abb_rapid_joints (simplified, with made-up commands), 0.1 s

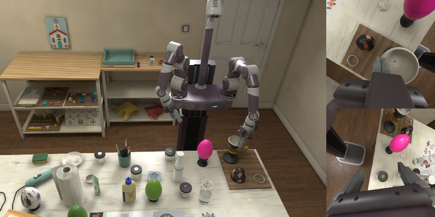R joints 38 0 28 130 47 44 -13, 288 -223 290, 18 51 -84, 87 31 38, 94. L joints 11 6 63 84 53 23 -132, 442 194 181, 26 -26 -93, -93 -32 -17, 6. Torso joints 909. Base. Camera 1679 -464 1407, -80 8 -59, 7 100 5
T_ROB_R: MoveAbsJ [38.4,-0.4,27.6,130.4,47.0,44.5,-13.3], v10, fine, tool0;
T_ROB_R: g_MoveTo 94.0;
T_ROB_L: MoveAbsJ [11.2,5.7,63.0,84.5,52.7,22.9,-132.2], v10, fine, tool0;
T_ROB_L: g_MoveTo 6.1;
Set_torso [908.5];
Set_base [0.0,0.0,0.0];

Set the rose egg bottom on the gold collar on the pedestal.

T_ROB_R: MoveAbsJ [38.4,-0.4,27.5,130.4,47.0,44.5,-13.2], v10, fine, tool0;
T_ROB_L: MoveAbsJ [11.1,5.8,63.3,84.2,53.0,22.7,-132.4], v20, fine, tool0;
T_ROB_L: g_MoveTo 6.0;
Set_base [0.0,0.1,0.0];
